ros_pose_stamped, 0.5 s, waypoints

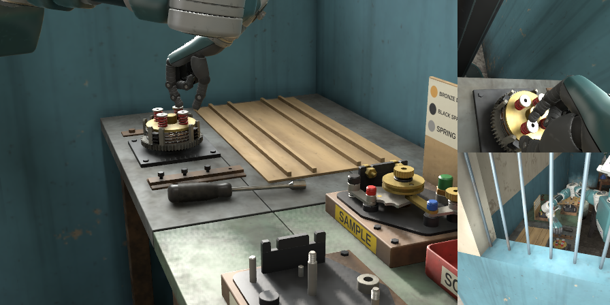R 341 -147 104, -2 5 -100, -58 81 5, 10, tips 15 29 124, 15 64 125, 7 44 74, -10 41 66, -21 40 60. Base. Camera -208 -1208 411, 49 81 -33, 85 -52 -3
pose: {position: {x: 0.3410, y: -0.1469, z: 0.1038}, orientation: {x: 0.306, y: -0.952, z: -0.027, w: 0.003}}
gripper: {position: 0.0095}
thumb: {thumb_x: 0.0149, thumb_y: 0.0293, thumb_z: 0.1243}
index: {index_x: 0.0151, index_y: 0.0642, index_z: 0.1249}
middle: {middle_x: 0.0067, middle_y: 0.0436, middle_z: 0.0744}
ring: {ring_x: -0.0098, ring_y: 0.0405, ring_z: 0.0658}
little: {little_x: -0.0212, little_y: 0.0396, little_z: 0.0595}
base: {forward: 0.0000, left: 0.0000, turn_left: 0.000}

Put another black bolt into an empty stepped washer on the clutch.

pose: {position: {x: 0.3137, y: -0.2615, z: 0.0518}, orientation: {x: 0.390, y: -0.921, z: -0.021, w: 0.007}}
gripper: {position: 0.0099}
thumb: {thumb_x: 0.0150, thumb_y: 0.0291, thumb_z: 0.1243}
index: {index_x: 0.0147, index_y: 0.0645, index_z: 0.1249}
middle: {middle_x: 0.0066, middle_y: 0.0435, middle_z: 0.0735}
ring: {ring_x: -0.0098, ring_y: 0.0407, ring_z: 0.0658}
little: {little_x: -0.0210, little_y: 0.0395, little_z: 0.0596}
